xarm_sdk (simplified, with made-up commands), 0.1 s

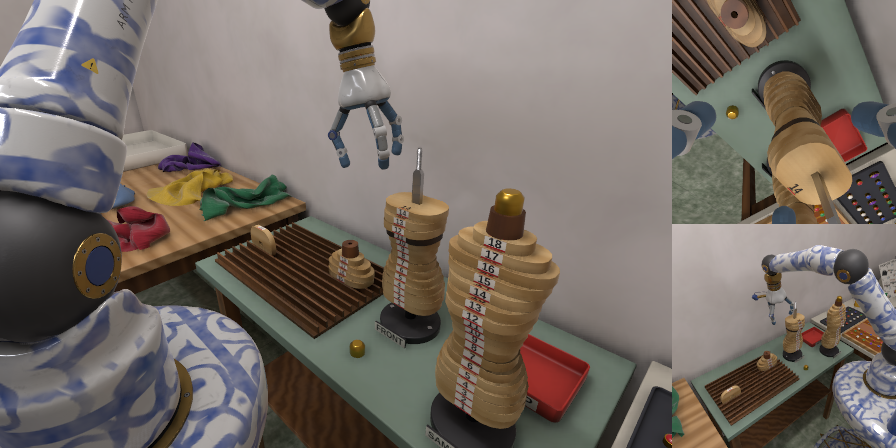R 566 117 1074, 5 -20 -98, 45 -87 20, 96, tips 0 -56 147, 48 28 147, -48 28 146. Base. Camera 59 -337 1275, 60 67 -44, 73 -68 -4
arm.set_servo_cartesian([565.6, 116.6, 1074.1, 168.5, 2.6, 27.0])
arm.set_gripper_position(572)
arm.move_thumb(0.0, -56.1, 146.7)
arm.move_index(48.2, 27.9, 146.6)
arm.move_middle(-48.1, 27.8, 146.4)
base.move(0.0, 0.0, 0.0)

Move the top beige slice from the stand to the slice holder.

arm.set_servo_cartesian([562.2, 94.3, 1079.7, 166.8, 2.2, 18.0])
arm.move_thumb(0.0, -56.5, 146.7)
arm.move_index(48.6, 28.3, 146.5)
arm.move_middle(-48.4, 28.1, 146.4)
base.move(0.1, 0.0, 0.0)
